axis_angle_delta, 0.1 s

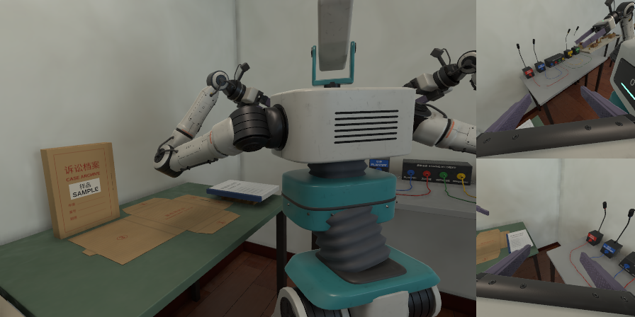R 235 -362 411, 86 20 -46, 17 -98 -11, 128. L 348 37 403, 16 -88 -44, -99 -17 -2, 128. Base. Camera -568 430 407, 96 -25 -17, -25 -97 -3

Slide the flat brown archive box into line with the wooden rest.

right position: 0.1 0.1 0.0
left position: 0.0 0.1 0.0; rotation: -0.35 -0.57 0.74 0.1
base: 0.3 0.0 -0.9
